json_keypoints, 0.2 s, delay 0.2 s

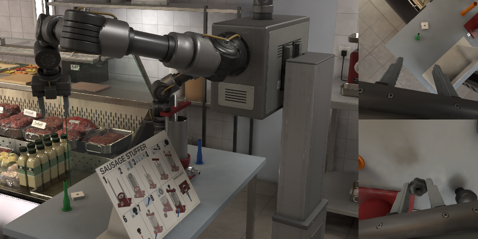R 585 -212 59, -1 0 -100, 44 -90 0, 32. L 549 415 412, 24 -28 -93, -76 -65 0, 60. Base. Camera -587 1459 842, 52 -80 -29, -84 -54 0
{"right": {"points": [586.0, -211.8, 178.8, 573.8, -188.7, 58.9, 596.9, -235.1, 58.8]}, "left": {"points": [520.3, 449.0, 523.3, 518.8, 389.1, 412.0, 579.3, 440.9, 411.8]}, "base": [0.0, 0.0, 0.000]}

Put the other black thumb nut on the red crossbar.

{"right": {"points": [586.4, -211.8, 188.2, 580.8, -203.2, 68.2, 590.4, -220.7, 68.2]}, "left": {"points": [520.6, 449.3, 523.7, 519.4, 389.3, 412.4, 579.7, 441.3, 412.2]}}
